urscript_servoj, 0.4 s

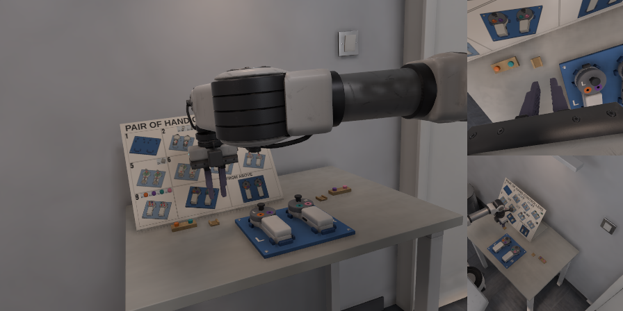R joints -84 90 92 94 89 88 -5, 674 326 92, 0 -1 -100, -8 -100 1, 19. Torso joints 593. Base. Camera -54 492 361, 93 -28 -23, -31 -95 -9
servoj([-1.4643, 1.5774, 1.5976, 1.6347, 1.5576, 1.5419, -0.0921])
rq_move(210)
set_torso([0.593])
set_base([0.000, 0.000, 0.0000])

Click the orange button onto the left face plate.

servoj([-1.3357, 1.5372, 1.6272, 1.2116, 1.5825, 1.5018, 0.2897])
